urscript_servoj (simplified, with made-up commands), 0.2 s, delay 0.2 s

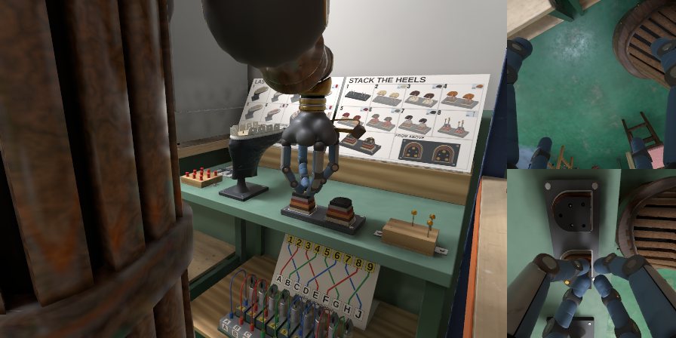R joints -2 -18 2 111 1 -92 -114, 396 -245 88, 1 0 -100, -42 91 0, 16, tips 0 -18 178, 18 0 179, 0 18 178, -16 0 177. L joints 98 -36 -52 137 -29 -110 27, 347 353 277, 0 0 -100, 0 -100 0, 195, tips 0 110 179, 110 0 179, 0 -110 179, -110 0 179. Torso joints 652. Base. Camera -295 -320 321, 92 29 -27, 30 -96 0
right: servoj([-0.0399, -0.3205, 0.0350, 1.9403, 0.0098, -1.6108, -1.9973])
right: rq_move(234)
right: set_thumb([0.000, -0.018, 0.178])
right: set_index([0.018, 0.000, 0.179])
right: set_middle([0.000, 0.018, 0.178])
right: set_ring([-0.016, 0.000, 0.177])
left: servoj([1.7076, -0.6259, -0.9021, 2.3909, -0.5053, -1.9216, 0.4701])
left: rq_move(0)
left: set_thumb([0.000, 0.110, 0.179])
left: set_index([0.110, 0.000, 0.179])
left: set_middle([0.000, -0.110, 0.179])
left: set_ring([-0.110, 0.000, 0.179])
set_torso([0.652])
set_base([0.000, 0.000, 0.0000])

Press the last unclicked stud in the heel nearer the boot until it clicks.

right: servoj([-0.0410, -0.3194, 0.0375, 1.9256, 0.0086, -1.6031, -1.9985])
right: set_middle([0.000, 0.018, 0.179])
right: set_ring([-0.021, 0.000, 0.180])
left: servoj([1.7074, -0.6259, -0.9037, 2.3916, -0.5066, -1.9225, 0.4707])
set_base([0.000, 0.000, -0.0002])
